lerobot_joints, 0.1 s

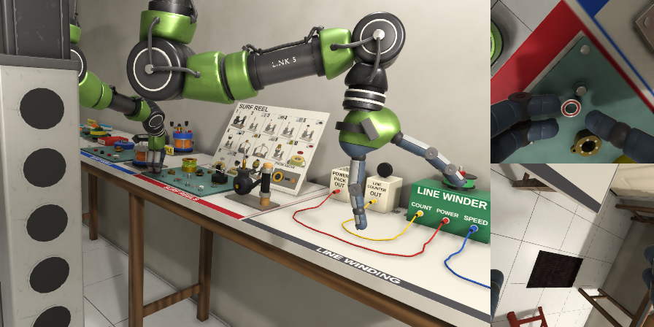R joints 61 -12 118 -8 -111 -2, 235 -555 185, 19 -55 -82, 46 -68 56, 126, tips 0 -75 146, 12 74 147, -12 74 147. L joints 16 -15 89 -35 -33 -133, 414 358 12, 12 10 -99, 76 63 16, 20, tips 0 19 129, 12 -18 131, -12 -18 131. Torso joints 789. Base. Camera -327 -747 338, 72 67 -21, 69 -72 7
{"right_j1.pos": 60.8, "right_j2.pos": -12.1, "right_j3.pos": 118.4, "right_j4.pos": -7.7, "right_j5.pos": -111.5, "right_j6.pos": -2.1, "right_grip.pos": 100, "right_thumb_x.pos": 0.0, "right_thumb_y.pos": -74.9, "right_thumb_z.pos": 145.6, "right_index_x.pos": 11.5, "right_index_y.pos": 73.7, "right_index_z.pos": 146.7, "right_middle_x.pos": -11.5, "right_middle_y.pos": 73.7, "right_middle_z.pos": 146.7, "left_j1.pos": 15.7, "left_j2.pos": -14.5, "left_j3.pos": 89.0, "left_j4.pos": -34.5, "left_j5.pos": -32.7, "left_j6.pos": -133.5, "left_grip.pos": 16, "left_thumb_x.pos": 0.0, "left_thumb_y.pos": 19.3, "left_thumb_z.pos": 129.3, "left_index_x.pos": 11.5, "left_index_y.pos": -18.1, "left_index_z.pos": 130.7, "left_middle_x.pos": -11.5, "left_middle_y.pos": -18.1, "left_middle_z.pos": 130.8, "t1.pos": 788.5, "forward.pos": 0.0, "left.pos": 0.0, "turn_left.pos": 0.0}

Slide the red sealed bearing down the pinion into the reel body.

{"right_j1.pos": 60.8, "right_j2.pos": -12.1, "right_j3.pos": 118.4, "right_j4.pos": -7.7, "right_j5.pos": -111.5, "right_j6.pos": -2.1, "right_grip.pos": 100, "right_thumb_x.pos": 0.0, "right_thumb_y.pos": -74.8, "right_thumb_z.pos": 145.6, "right_index_x.pos": 11.5, "right_index_y.pos": 73.6, "right_index_z.pos": 146.8, "right_middle_x.pos": -11.5, "right_middle_y.pos": 73.6, "right_middle_z.pos": 146.8, "left_j1.pos": 15.8, "left_j2.pos": -13.9, "left_j3.pos": 86.6, "left_j4.pos": -36.0, "left_j5.pos": -31.2, "left_j6.pos": -131.7, "left_grip.pos": 16, "left_thumb_x.pos": 0.0, "left_thumb_y.pos": 19.3, "left_thumb_z.pos": 129.2, "left_index_x.pos": 11.5, "left_index_y.pos": -18.6, "left_index_z.pos": 130.5, "left_middle_x.pos": -11.5, "left_middle_y.pos": -18.4, "left_middle_z.pos": 130.9, "t1.pos": 788.5, "forward.pos": 0.0, "left.pos": 0.1, "turn_left.pos": 0.0}
